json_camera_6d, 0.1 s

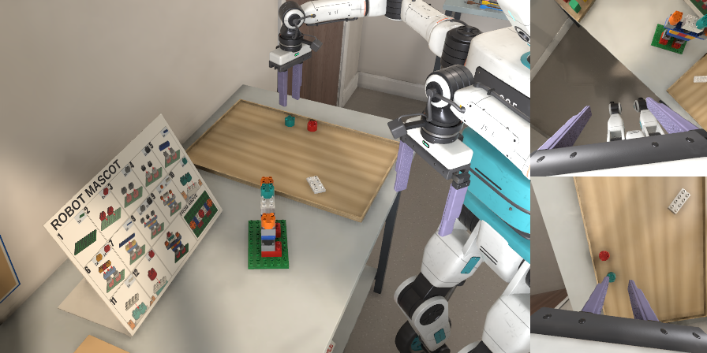R 73 -234 1702, 1 78 62, -71 44 -55, 44. L 299 56 1085, 0 78 63, -42 -57 71, 128. Base. Camera 1001, 0 -78 -63
{"right": {"position": [0.073, -0.234, 1.702], "rotation": [0.702, 0.440, -0.560, -0.713, 0.440, -0.547], "gripper": 0.044}, "left": {"position": [0.299, 0.056, 1.085], "rotation": [-0.907, 0.266, -0.325, -0.420, -0.569, 0.707], "gripper": 0.128}, "base": [0.000, 0.000, 0.000]}

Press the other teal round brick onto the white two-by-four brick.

{"right": {"position": [0.077, -0.223, 1.742], "rotation": [0.744, 0.417, -0.522, -0.668, 0.471, -0.576], "gripper": 0.044}, "left": {"position": [0.299, 0.056, 1.085], "rotation": [-0.907, 0.266, -0.325, -0.420, -0.568, 0.708], "gripper": 0.128}, "base": [0.000, 0.000, 0.000]}
